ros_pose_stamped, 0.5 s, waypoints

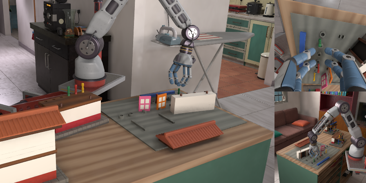R 731 111 88, -8 -24 -97, 94 -35 1, 23, tips 19 -19 146, 18 19 147, -18 20 146, -18 -20 147. Base. Camera 1217 -1428 603, -39 86 -34, 90 43 5
pose: {position: {x: 0.7309, y: 0.1111, z: 0.0880}, orientation: {x: 0.814, y: 0.567, z: -0.105, w: 0.077}}
gripper: {position: 0.0228}
thumb: {thumb_x: 0.0186, thumb_y: -0.0194, thumb_z: 0.1463}
index: {index_x: 0.0184, index_y: 0.0193, index_z: 0.1465}
middle: {middle_x: -0.0184, middle_y: 0.0199, middle_z: 0.1462}
ring: {ring_x: -0.0184, ring_y: -0.0197, ring_z: 0.1466}
base: {forward: 0.0000, left: 0.0000, turn_left: 0.000}

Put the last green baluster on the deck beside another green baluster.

pose: {position: {x: 0.7301, y: 0.1107, z: 0.0589}, orientation: {x: 0.813, y: 0.567, z: -0.109, w: 0.076}}
gripper: {position: 0.0233}
thumb: {thumb_x: 0.0186, thumb_y: -0.0195, thumb_z: 0.1463}
middle: {middle_x: -0.0184, middle_y: 0.0195, middle_z: 0.1462}
ring: {ring_x: -0.0184, ring_y: -0.0198, ring_z: 0.1465}
base: {forward: -0.0001, left: 0.0000, turn_left: 0.000}
